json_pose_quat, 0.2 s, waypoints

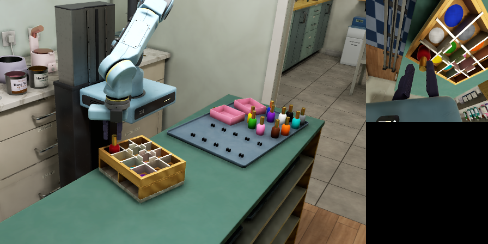R 418 -465 1004, 0 -1 -100, 80 60 0, 26. Base. Camera 1105 -1252 1524, -47 78 -41, 84 54 7
{"arm": {"position": [0.418, -0.465, 1.004], "rotation": [0.003, 0.448, 0.894, -0.002], "gripper": 0.026}, "base": [0.000, 0.000, 0.000]}

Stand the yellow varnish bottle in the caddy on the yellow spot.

{"arm": {"position": [0.421, -0.455, 1.028], "rotation": [0.003, 0.446, 0.895, -0.002]}}
